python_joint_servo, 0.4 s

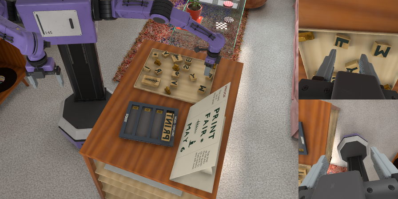R joints 133 10 60 83 107 96 -152, 489 -1 340, 0 0 -100, 0 -100 0, 94. L joints 122 51 -58 66 56 -63 -17, 222 769 83, 0 -1 -100, 86 -51 1, 52. Torso joints 722. Base. Camera 1226 341 1156, -61 6 -79, 8 100 1
right.servo_j([2.328, 0.169, 1.050, 1.444, 1.863, 1.672, -2.650])
right.gripper.move(0.094)
left.servo_j([2.133, 0.885, -1.018, 1.160, 0.980, -1.103, -0.295])
left.gripper.move(0.052)
torso.move(0.722)
base.move(0.000, 0.000, 0.000)

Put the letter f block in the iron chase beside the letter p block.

right.servo_j([2.328, 0.169, 1.050, 1.443, 1.863, 1.672, -2.650])
left.servo_j([2.140, 0.967, -1.026, 1.066, 0.944, -1.133, -0.430])
